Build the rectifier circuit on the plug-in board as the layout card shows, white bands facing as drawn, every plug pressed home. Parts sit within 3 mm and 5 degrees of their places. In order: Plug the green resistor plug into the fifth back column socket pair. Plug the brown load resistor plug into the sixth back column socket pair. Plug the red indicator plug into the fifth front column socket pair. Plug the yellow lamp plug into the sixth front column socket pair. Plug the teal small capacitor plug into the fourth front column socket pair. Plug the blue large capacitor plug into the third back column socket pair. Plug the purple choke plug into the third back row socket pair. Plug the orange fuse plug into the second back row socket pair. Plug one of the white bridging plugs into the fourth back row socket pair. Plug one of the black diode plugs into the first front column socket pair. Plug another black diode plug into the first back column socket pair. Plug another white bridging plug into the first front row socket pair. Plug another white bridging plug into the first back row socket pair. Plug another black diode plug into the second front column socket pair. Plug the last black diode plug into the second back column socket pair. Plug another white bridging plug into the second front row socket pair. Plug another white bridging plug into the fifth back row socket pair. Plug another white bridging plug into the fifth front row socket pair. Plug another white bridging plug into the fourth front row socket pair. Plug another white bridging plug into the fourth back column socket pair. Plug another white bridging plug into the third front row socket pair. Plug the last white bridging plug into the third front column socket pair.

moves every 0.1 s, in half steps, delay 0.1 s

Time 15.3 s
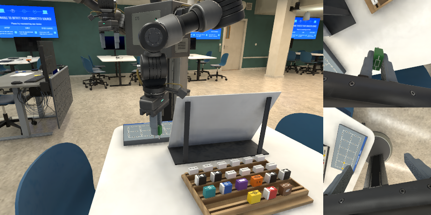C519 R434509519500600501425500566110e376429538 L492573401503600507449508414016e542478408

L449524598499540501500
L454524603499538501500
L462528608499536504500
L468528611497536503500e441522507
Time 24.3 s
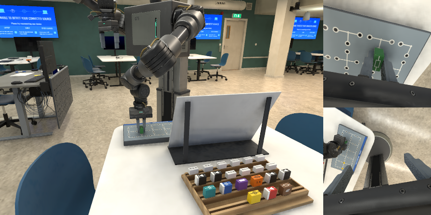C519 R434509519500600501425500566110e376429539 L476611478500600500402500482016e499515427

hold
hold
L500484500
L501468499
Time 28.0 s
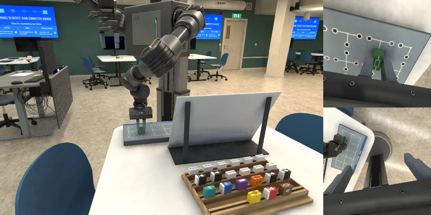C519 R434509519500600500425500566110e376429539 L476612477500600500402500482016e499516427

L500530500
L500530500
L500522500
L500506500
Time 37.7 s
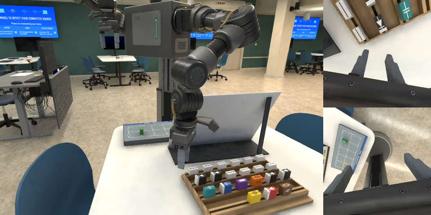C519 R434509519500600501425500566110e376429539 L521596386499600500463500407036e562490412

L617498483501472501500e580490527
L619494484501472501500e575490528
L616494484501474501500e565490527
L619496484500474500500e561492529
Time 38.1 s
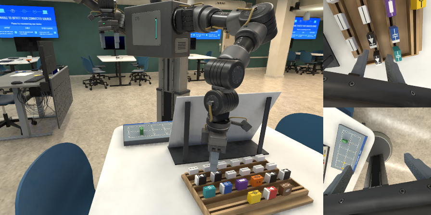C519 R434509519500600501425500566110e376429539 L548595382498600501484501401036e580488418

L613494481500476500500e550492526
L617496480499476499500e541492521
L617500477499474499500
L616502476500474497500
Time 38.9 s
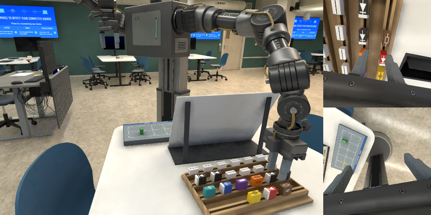C519 R434509519500600500425500566110e376429539 L590597372499600501518501402036e590489423

L530530490499484499500
L510516496499492499500
hold
L499500501
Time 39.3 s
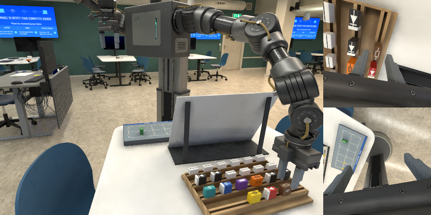C519 R434509519500600501425500566110e376429539 L595602371499600501527501404036e585495422

hold
L500504500
L500520500500498500500
L500538500
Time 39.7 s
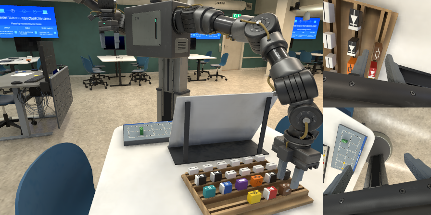C519 R434509519500600501425500566110e376429539 L595602371500600500527500404036e585495422

L500544500
L500540500499500499500
L500524500
hold
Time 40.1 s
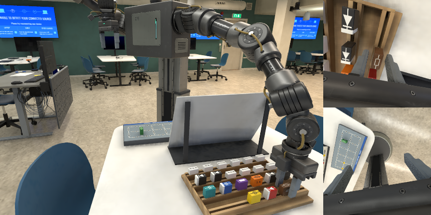C519 R434509519500600501425500566110e376429539 L595610371500600500528500404036e581502421

hold
L500498500500500500464
hold
hold
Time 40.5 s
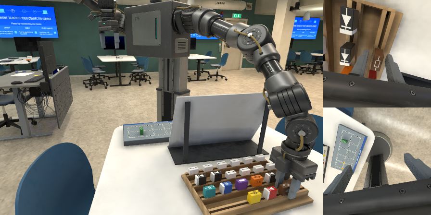C519 R434509519500600501425500566110e376429539 L595611371500600500528500404036e580503421

hold
hold
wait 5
L499502499
hold
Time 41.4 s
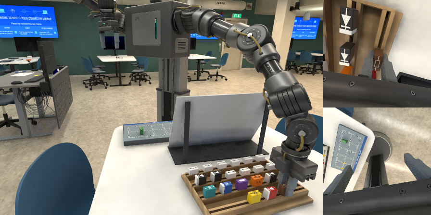C519 R434509519500600501425500566110e376429539 L595611371500600500528500404016e580503421

hold
hold
L499476501500502500500
L492446503500506500500
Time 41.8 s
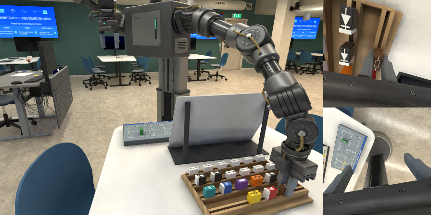C519 R434509519500600501425500566110e376429539 L595611370500600500528500404016e580504421

L468424508499516501500
L435424518499526501500
L407434524499534501500
L391452523500538500500
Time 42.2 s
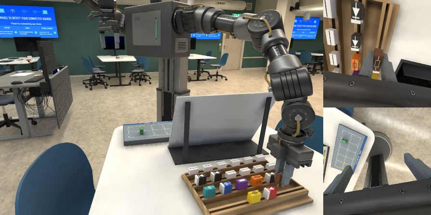C519 R434509519500600501425500566110e376429539 L589599372500600499518499402016e588491423

L383470520501540501500e489478489
L383482517501540501500e476486485
L380488517501540501500e464492479
L383492520501540501500e456500474
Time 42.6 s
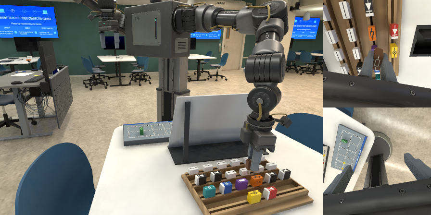C519 R434509519500600501425500566110e376429539 L567591376499600499492498400016e589485422

L379496519501540501500e444502471
L381502519501540501500e436504468
L381508519503540500500
L383510520503540500500
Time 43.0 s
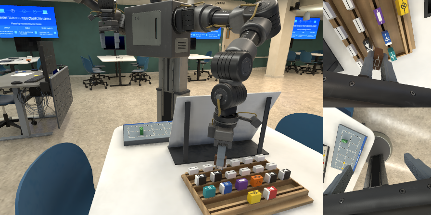C519 R434509519500600501425500566110e376429539 L543590380498600500464499407016e578485417

L383512526503538500500
L383512532503538500500
L386514540501538499500
L392514546501536499500
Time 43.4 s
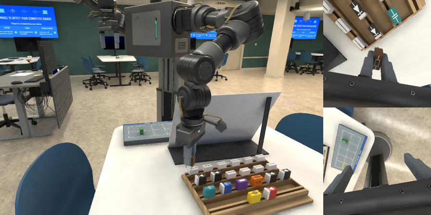C519 R434509519500600501425500566110e376429539 L520593385499600502441501419016e562488411

L396514558501534499500e418510490
L402510567501530499500e418506493
L409506576500528497500
L416504583500526497500
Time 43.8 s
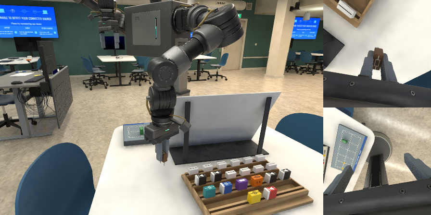C519 R434509519500600501425500566110e376429539 L499596396501600503423503436016e545490409

L424502593500524500500
L434500597500520500500
L439496603500518500500
L445494606500516500500e429506510
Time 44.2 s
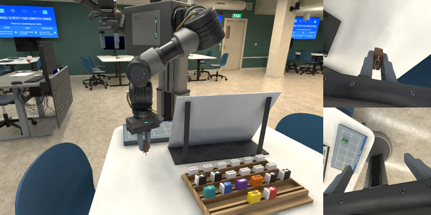C519 R434509519500600501425500566110e376429539 L484596413502600502414503449016e532492410

L448494608500516500500
L451492608500514500500
L454492614500514500500
L457494611499514501500
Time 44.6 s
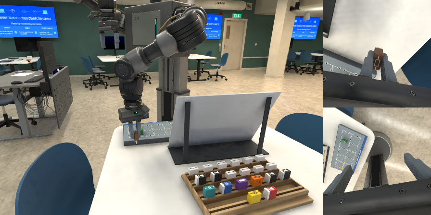C519 R434509519500600501425500566110e376429539 L472595437503600501408503460016e515495413

L459496614500514503500
L462496611500514503500
L466502607500516503500e414520545
L469510598499518501500e416520549
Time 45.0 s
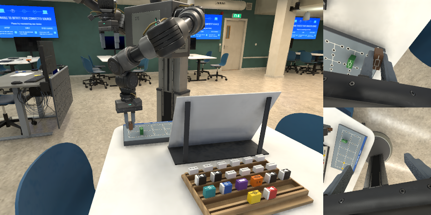C519 R434509519500600501425500566110e376429539 L464594460501600501405501469016e498499421

L477520575499518501500e437522542
L485526550499516501500
L495522523501510501500
hold
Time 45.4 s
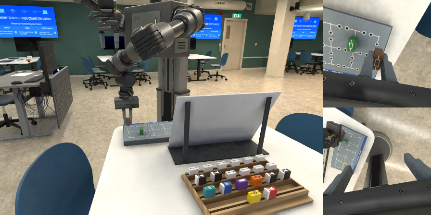C519 R434509519500600501425500566110e376429539 L460597473500600500402500479016e489503427

hold
hold
hold
L501516501499500499500
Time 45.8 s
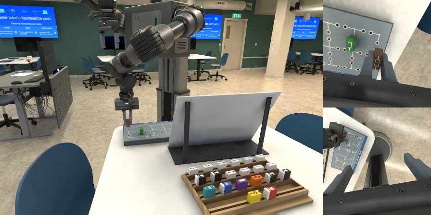C519 R434509519500600501425500566110e376429539 L460599474500600501402500481016e489504427

L503532500
L503546500
L501548499499500501500
L500544500
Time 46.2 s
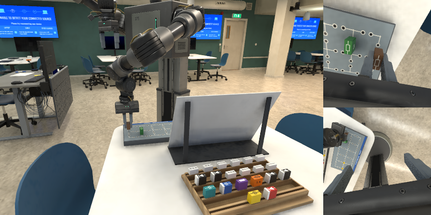C519 R434509519500600501425500566110e376429539 L460604474501600500402501481016e490508428

L500534500
L500526500
L500520500
L500518500
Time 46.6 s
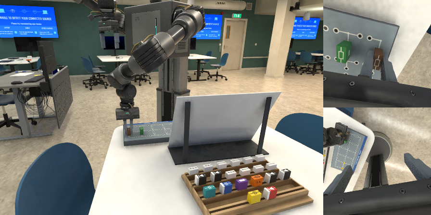C519 R434509519500600501425500566110e376429539 L460611474500600499402500481016e491513430

L500520500
hold
L500518500
L500508500
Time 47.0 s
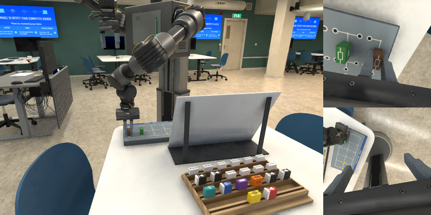C519 R435509520500600500425500566110e376429539 L460612474500600499402500481016e491513430

L500498500
L500496500
hold
L500494500
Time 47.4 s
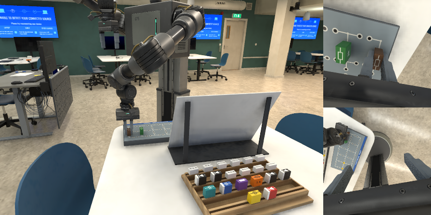C519 R434509519500600501425500566110e376429539 L460612474500600499402500481016e491513430

hold
hold
L500494500500500500520
hold
hold
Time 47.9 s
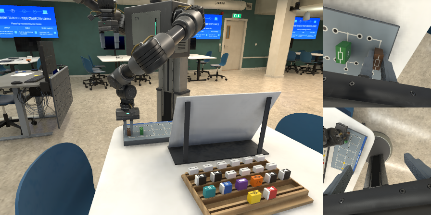C519 R434509519500600501425500566110e376429539 L460612474500600499402500481016e491513430

hold
hold
hold
L501488499
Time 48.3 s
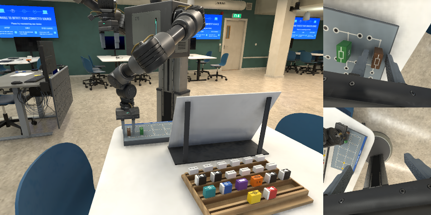C519 R434509519500600501425500566110e376429539 L460611474500600499402500481036e491513430

L503462494500498500500
L511444474500490500500
L524444440500480500500e543448453
L538456412500472500500e571452444
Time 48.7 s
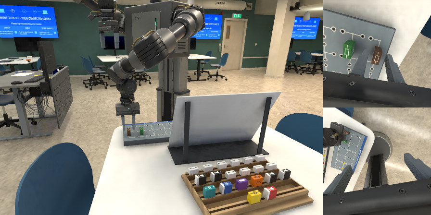C519 R434509519500600500425500566110e376429539 L461603471500600499403500477036e492508427

L544472397500470500500e588458443
L546484392500470500500e595468450
L545492390500470500500e596474459
L545494390500468500500e594478466
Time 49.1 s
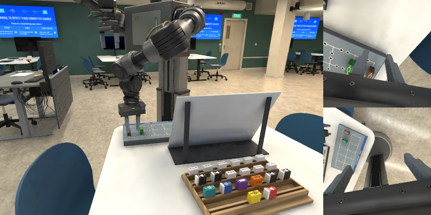C519 R434509519500600501425500566110e376429539 L470598450500600499409499458036e508500417

L544496392500468500500e586480475
L544500395500468500500e580482480
L548502393500468500500e575484486
L552502394500468500500e568488490
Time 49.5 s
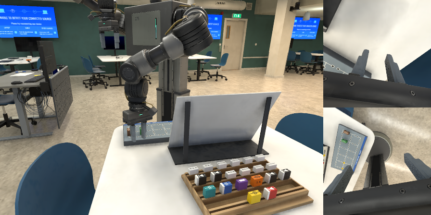C519 R434509519500600500425500566110e376429539 L479597429500600500421500439036e525496411

L553502396500466500500e565488493
L558502400500466500500e559492496
L564502403499464499500e552492498
L572502408499464499500
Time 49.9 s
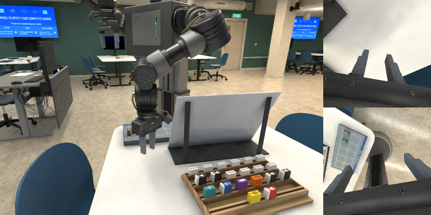C519 R434509519500600501425500566110e376429539 L490598408500600500437500422036e538494410

L579500415499462499500
L588496421500462500500
L594496432500466500500
L602494440499468499500
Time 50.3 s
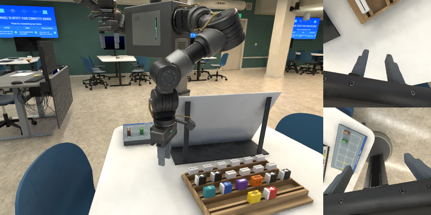C519 R434509519500600501425500566110e376429539 L506598391501600500459501409036e549493410

L605494452499468499500e567486512
L608492457500470500500e564484512
L608492463500472500500
L611494466500474500500
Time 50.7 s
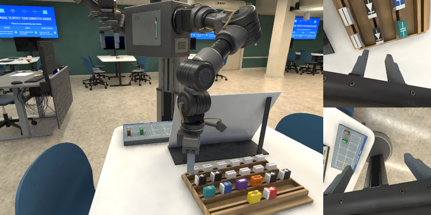C519 R434509519500600501425500566110e376429539 L527596381501600500480501402036e563490412

L614496468500476500500
L613496470499476501500
L613498473499476501500
L616500473500476500500
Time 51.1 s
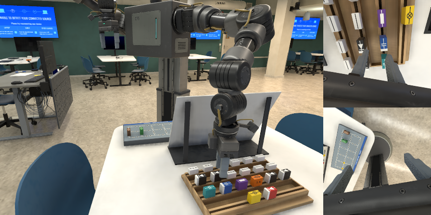C519 R434509519500600501425500566110e376429539 L549596375501600500497500400036e575489416

L613502473500476500500
L606506471499476499500
L600512474497474500500
L580518477497474500500
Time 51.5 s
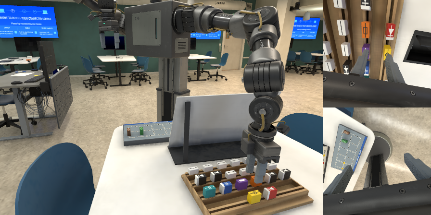C519 R434509519500600501425500566110e376429539 L571596369500600500513500401036e581490419

L555522486500478500500
L528520491500484500500
hold
hold
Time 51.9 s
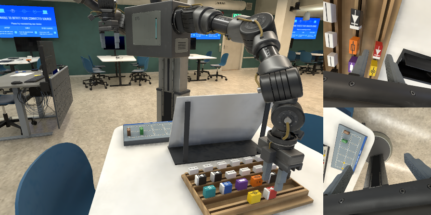C519 R434509519500600501425500566110e376429539 L582600367500600500527500404036e580495419

hold
hold
L500522500
L500544500
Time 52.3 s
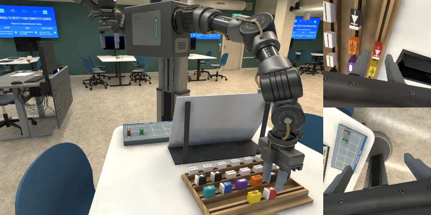C519 R434509519500600501425500566110e376429539 L582600367500600500527500404036e580495419

L499554501
L500544500
L501526501
L501510501
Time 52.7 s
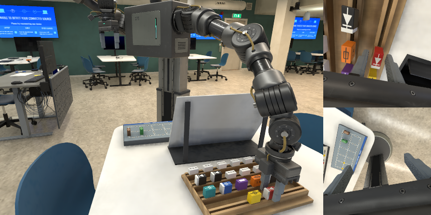C519 R434509519500600501425500566110e376429539 L581610367500600500527500404036e574503419

hold
L499500501500500500464
hold
hold
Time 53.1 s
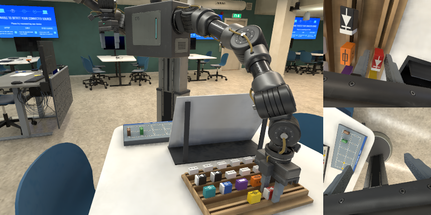C519 R434509519500600501425500566110e376429539 L582611367500600500527500404025e573504419

hold
hold
hold
L497472500
L492442500500502500500e535440498
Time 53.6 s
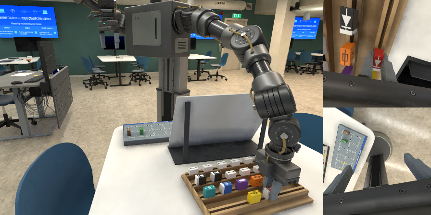C519 R434509519500600501425500566110e376429539 L582611367500600500527500404016e574504419

L466420506501508501500
L435418515503512503500
L406430520504516501500
L390448522504518501500
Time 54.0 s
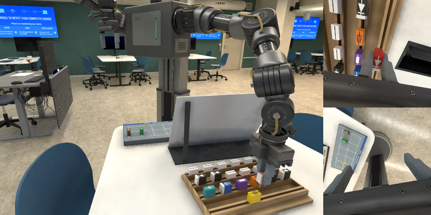C519 R434509519500600501425500566110e376429539 L573596368499600500522500402016e581492419

L382464522504518501500
L380472523504520501500
L382478527503520503500
L382482530503522503500e453490480
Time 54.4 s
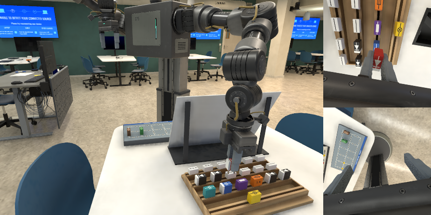C519 R434509519500600501425500566110e376429539 L550589373499600503509503400016e578487417

L382486533503524503500
L383490534503526500500
L383494540503528500500
L386496546501530501500
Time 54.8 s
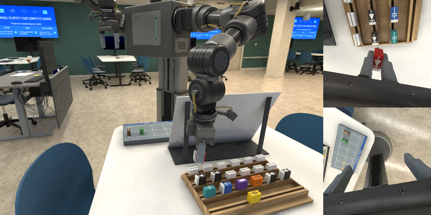C519 R434509519500600501425500566110e376429539 L527586380498600504492504400016e568486413

L391500553501532501500
L395504560500534500500e433500488
L401506571500538500500
L409506579497540500500
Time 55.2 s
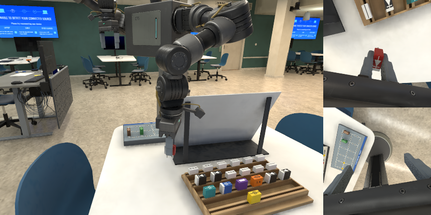C519 R434509519500600501425500566110e376429539 L505587390499600505470505405016e555487410

L421508588497542500500
L434508594497542500500
L445510606499542501500
L454510611499540501500e449510501
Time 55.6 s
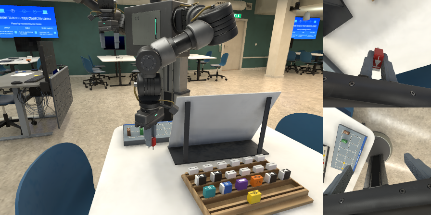C519 R434509519500600501425500566110e376429539 L490588408501600503444503417016e543488409

L462508617499538501500
L469506615496534501500
L475506621497532500500
L478506618499530501500
